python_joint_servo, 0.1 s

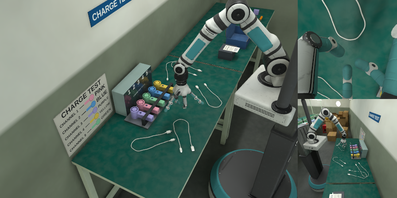R joints -32 34 114 15 36 56, 439 279 129, -12 10 -99, 80 -58 -16, 26, tips 0 -21 133, 111 -36 131, 13 17 133, -13 17 133, -111 -36 131. Torso joints 759. Base. Camera -248 1257 1218, 53 -54 -65, -75 -65 -7
arm.servo_j([-0.553, 0.587, 1.984, 0.253, 0.635, 0.974])
arm.gripper.move(0.026)
arm.move_thumb(0.000, -0.021, 0.133)
arm.move_index(0.111, -0.036, 0.131)
arm.move_middle(0.013, 0.017, 0.133)
arm.move_ring(-0.013, 0.017, 0.133)
arm.move_little(-0.111, -0.036, 0.131)
torso.move(0.759)
base.move(0.000, 0.000, 0.000)

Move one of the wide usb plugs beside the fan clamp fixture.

arm.servo_j([-0.639, 0.658, 1.926, 0.165, 0.590, 1.087])
arm.move_index(0.114, -0.037, 0.128)
arm.move_middle(0.012, 0.017, 0.132)
arm.move_ring(-0.012, 0.017, 0.132)
arm.move_little(-0.114, -0.037, 0.128)
